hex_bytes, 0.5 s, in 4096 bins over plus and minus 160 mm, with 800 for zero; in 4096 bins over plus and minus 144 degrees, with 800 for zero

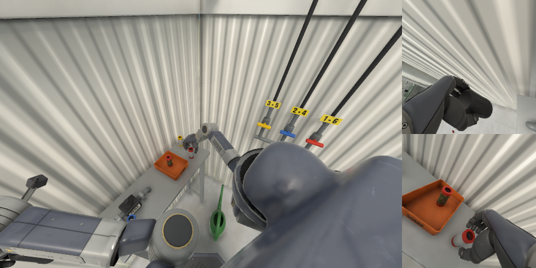R -62 647 556, 0 100 0, -88 0 47, 49, tips 15 15 125, 21 79 126, 4 79 125, -12 79 122, -28 80 109. L -459 466 59, -1 100 0, 99 1 16, 47, tips 14 -17 124, 22 -79 125, 5 -78 126, -13 -71 121, -28 -74 109. Base. Camera 722, 0 68 74, 100 0 0

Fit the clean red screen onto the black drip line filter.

7FC801805800800800AA57FF88E80080276E80080078680D7FF77C8017FF78A801800800800800800800AAE80C800800800800800800800800800800800800800800800800800
